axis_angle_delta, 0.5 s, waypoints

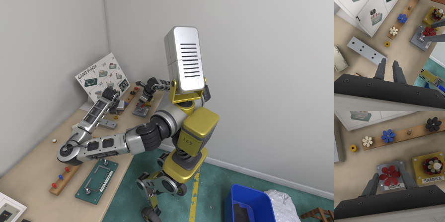R 402 -83 72, 36 16 -92, 41 -91 0, 57. L 395 124 129, 30 -30 -91, -71 -70 -1, 20. Base. Camera -209 536 787, 40 -64 -65, -78 -61 13

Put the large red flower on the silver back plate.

right position: 0.0 0.0 -0.8; rotation: 0.10 0.45 0.89 0.2; gripper: 5.1
left position: 0.0 0.0 0.0
base: 0.0 0.0 0.0
